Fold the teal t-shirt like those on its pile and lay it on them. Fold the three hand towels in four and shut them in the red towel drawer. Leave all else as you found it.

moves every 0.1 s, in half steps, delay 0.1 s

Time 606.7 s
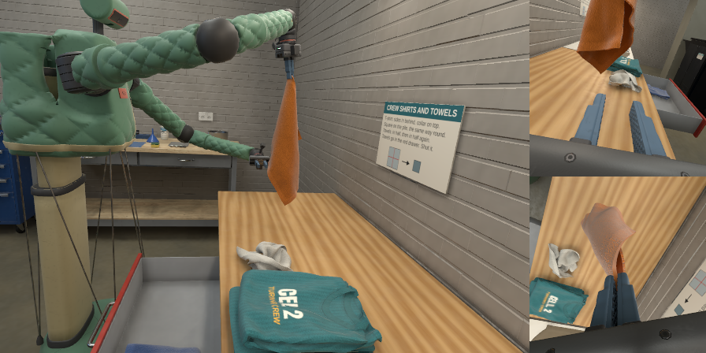C514 R525480591517599502568487572003e462463481 L503588657517507402402500482030e374563753

hold
hold
hold
hold
hold
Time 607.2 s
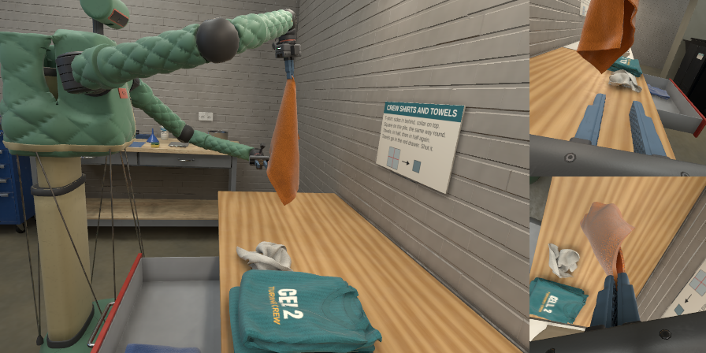C514 R525480591517599502568487572003e462463481 L503588657517507402402500482030e374563753

hold
hold
hold
hold
hold
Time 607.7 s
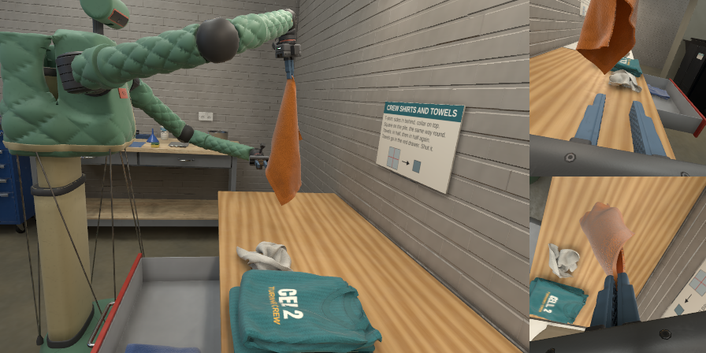C514 R525480591517599502568487572003e462463481 L503588657517507402402500482030e374563753

hold
hold
hold
hold
hold
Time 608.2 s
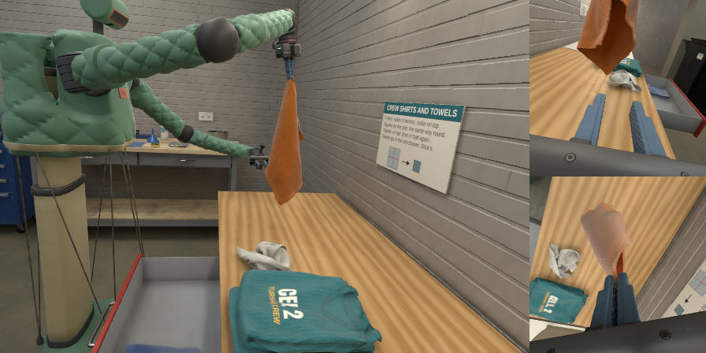C514 R525480591517599502568487572003e462463481 L503588657517507402402500482030e374563753

hold
hold
hold
hold
hold
